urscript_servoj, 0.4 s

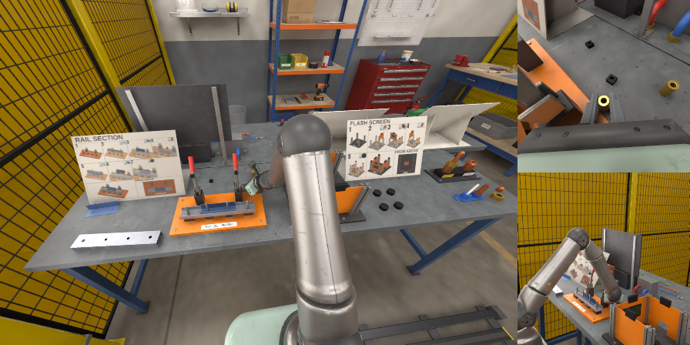R joints -3 37 -4 114 102 38 40, 616 132 33, 49 58 -65, 76 -65 0, 17. Torso joints 460. Base. Camera 15 138 659, 74 -10 -67, -14 -99 0
servoj([-0.0602, 0.6413, -0.0680, 1.9894, 1.7780, 0.6681, 0.6941])
rq_move(216)
set_torso([0.460])
set_base([0.000, 0.000, 0.0000])

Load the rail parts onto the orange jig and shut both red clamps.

servoj([-0.0557, 0.5242, -0.0904, 2.0159, 1.6530, 0.6219, 0.8844])
rq_move(233)
